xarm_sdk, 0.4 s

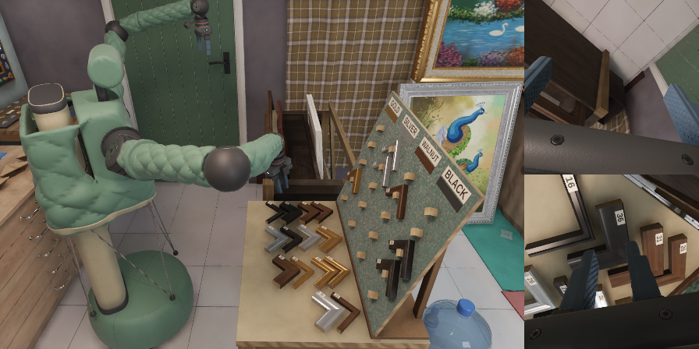R 617 -407 851, 17 -9 -98, 95 29 14, 28. L 609 377 1240, 0 0 -100, 0 100 0, 110. Base. Camera -27 -1444 1689, 40 75 -54, 88 -47 -1
right.set_servo_cartesian([616.9, -407.4, 851.1, 172.1, 7.9, 105.6])
right.set_gripper_position(215)
left.set_servo_cartesian([608.8, 377.0, 1240.1, 179.9, -0.1, -179.9])
left.set_gripper_position(850)
base.move(0.0, 0.0, 0.0)

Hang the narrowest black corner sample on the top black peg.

right.set_servo_cartesian([583.7, -360.0, 801.8, 179.7, 0.4, 106.5])
left.set_servo_cartesian([609.1, 378.0, 1239.6, 180.0, -0.1, -179.9])
